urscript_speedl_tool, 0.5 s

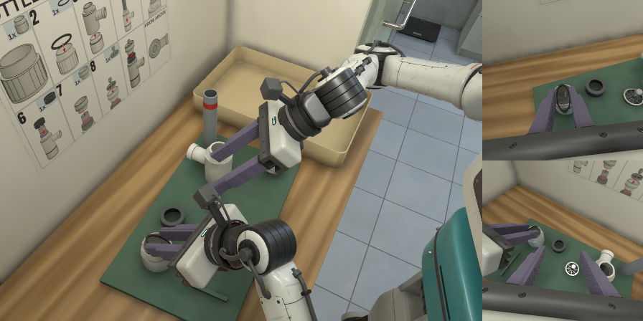R -4 546 447, -68 73 -1, 2 4 100, 70. L -101 624 342, -64 67 37, 51 1 86, 27. Base. Camera 711, 5 75 66, 100 -7 0

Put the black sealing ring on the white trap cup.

speedl(in_tool([0.000, 0.000, 0.000, 0.00, 0.00, 0.00]), a=5) # right
rq_move(116) # right
speedl(in_tool([0.006, 0.000, 0.023, 0.00, 0.01, 0.00]), a=5) # left
rq_move(122) # left
set_base([0.000, 0.000, 0.000])
